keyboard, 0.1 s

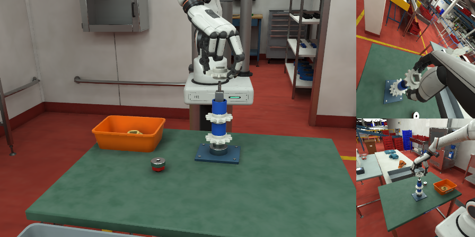R 120 232 1040, 0 100 0, 74 0 -67, 72, tips 21 20 177, 33 113 178, 9 114 178, -14 61 79, -31 60 72. Base. Camera 517, -1 35 94, 100 2 0

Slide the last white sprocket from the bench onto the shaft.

> f9 x15
